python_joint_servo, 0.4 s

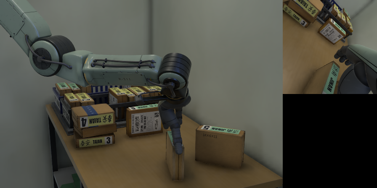R joints 51 38 55 38 -101 -115, 545 -375 95, 16 -6 -98, 41 91 1, 115, tips 20 -35 135, 27 146 135, 5 147 135, -16 147 131. Torso joints 678. Base. Camera -22 -1221 521, 46 84 -27, 88 -48 -1
arm.servo_j([0.883, 0.661, 0.968, 0.668, -1.765, -2.004])
arm.gripper.move(0.115)
arm.move_thumb(0.020, -0.035, 0.135)
arm.move_index(0.027, 0.146, 0.135)
arm.move_middle(0.005, 0.147, 0.135)
arm.move_ring(-0.016, 0.147, 0.131)
torso.move(0.678)
base.move(0.000, 0.000, 0.000)

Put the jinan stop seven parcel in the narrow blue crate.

arm.servo_j([0.882, 0.658, 0.953, 0.667, -1.745, -2.008])
arm.move_thumb(0.020, -0.034, 0.135)
arm.move_middle(0.005, 0.146, 0.135)
arm.move_ring(-0.016, 0.148, 0.131)
